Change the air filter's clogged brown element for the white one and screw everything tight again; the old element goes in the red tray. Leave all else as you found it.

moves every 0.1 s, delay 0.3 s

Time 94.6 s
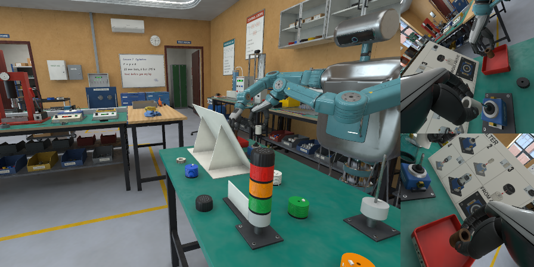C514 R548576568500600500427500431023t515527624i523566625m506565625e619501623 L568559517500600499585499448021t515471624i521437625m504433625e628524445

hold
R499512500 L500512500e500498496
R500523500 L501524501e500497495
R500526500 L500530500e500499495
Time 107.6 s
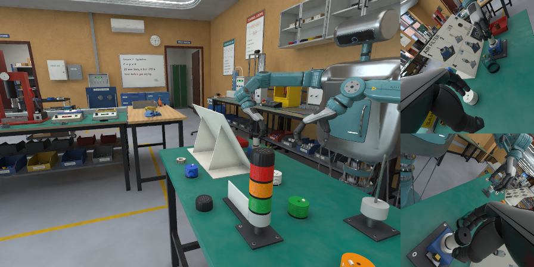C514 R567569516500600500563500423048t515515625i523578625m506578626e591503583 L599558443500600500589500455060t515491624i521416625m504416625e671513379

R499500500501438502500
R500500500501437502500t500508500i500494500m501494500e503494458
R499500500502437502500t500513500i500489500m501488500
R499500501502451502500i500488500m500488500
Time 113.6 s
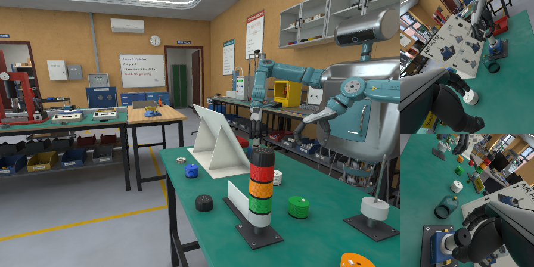C514 R567569516500600501470501405048t515515625i524578625m506578625e598489598 L599558443500600500589500455060t515491624i521416625m504416625e671513379

R500500500500458500500
R500500500500447500500
R500500499500441500500e483514452
R500500499500439500500
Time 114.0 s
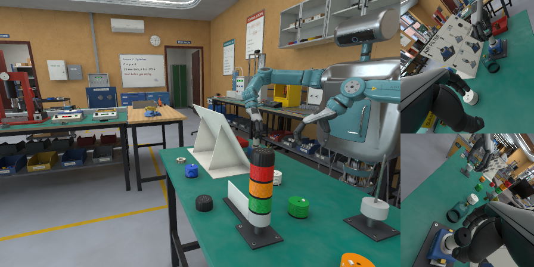C514 R567569516500600500515500401048t515515625i524578625m506578625e596500596 L599558443500600500589500455060t515491624i521416625m504416625e671513379

R500500499500438501500e488505439
R500501500501438501500
R500500500501438501500e498498443
R500500500502437501500t500504500i500498501m500498500
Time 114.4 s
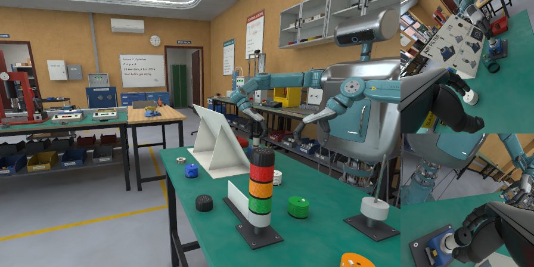C514 R567569516501600499584499445048t515515625i524578625m506578625e589505575 L599558443500600500589500455060t515491624i521416625m504416625e671513379

R499500500502437502500t500509500i500493501m500492500
R499500500501440502500t500513500i500489500m500488500e503491474
R498500501501460501500t500503500i500499500m500499500
Rt501507499i500497499m500497499
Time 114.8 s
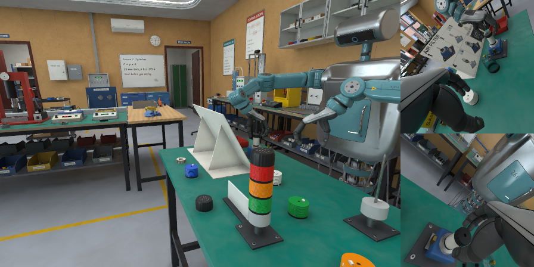C514 R568569516501600499595499532046t515516625i524577625m506577625e588505555 L599558443500600500589500455060t515491624i521416625m504416625e671513379

R499500501501497501500t501511497i499495498m500497498
Rt501515496i499492498m500493498
hold
R500499500500511501500
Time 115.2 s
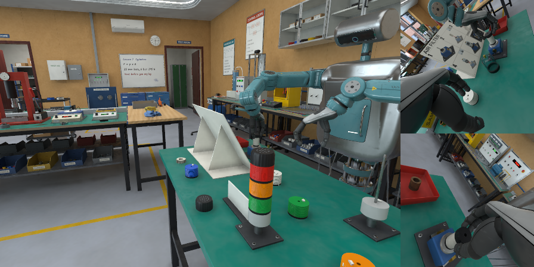C514 R567569516501600500571500571032t515524624i524571625m506571625e589503552 L599558443500600500589500455060t515491624i521416625m504416625e671513379

R500499500500535501500t500508498i500496499m500497499
R500500501500554500500m500496499e497506520
R500500500500561500500t501508498
R500499500500562500500t502511498i499496500e498501544
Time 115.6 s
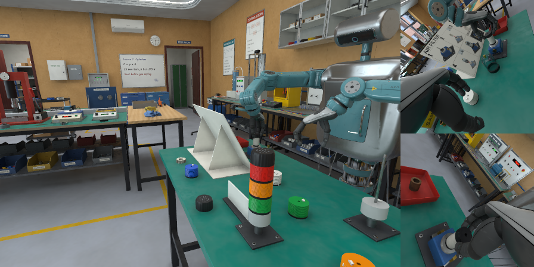C514 R567569516500600500578500562029t515526624i524570625m506570625e589504553 L599558443500600500589500455060t515491624i521416625m504416625e671513379

R500500500499562500500t502512498i499495500m500495499
R500500500499562500500t502510498i499496500e505496559
R500500500499562500500t502511498i499494499
R500500500499561500500t502513496m499494498e514491557
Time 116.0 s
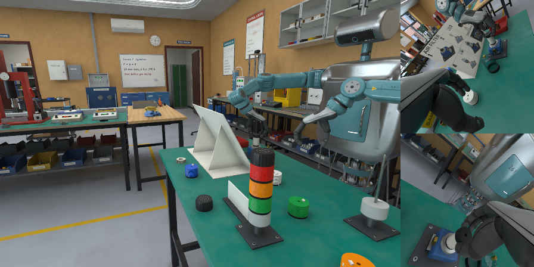C514 R567569516500600501598501480029t515525624i524570625m507570625e589505570 L599558443500600500589500455060t515491624i521416625m504416625e671512379

R500500500499560500500
R500500499499555500500t501513497e515483537
R500500499499543500500
R500500499499533500500
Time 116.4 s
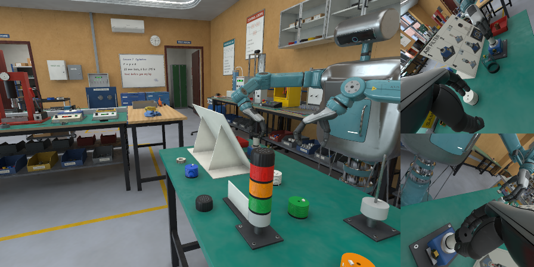C514 R567569517499600501546501411029t516526624i524570625m506569625e595501593 L599558443500600500589500455060t515491624i521416625m504416625e671513379

R499500499500529500500
R499500499500528500500
R500500499500528499500e503488502
R500500499500527499500e502504505
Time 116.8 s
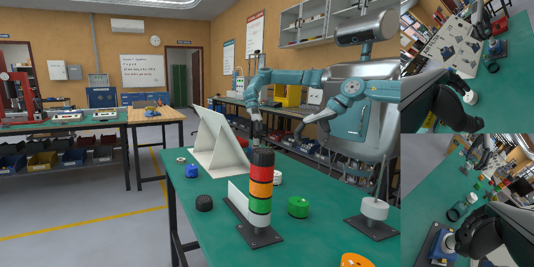C514 R567569517500600500488500401029t516525624i524569625m506569624e599493600 L599558443500600500589500455060t515491624i521416625m504416625e671513379

R500500499500528500500e501515506
R499500499500528500500e500521505
R499500500500533500500
R499500500500542501500
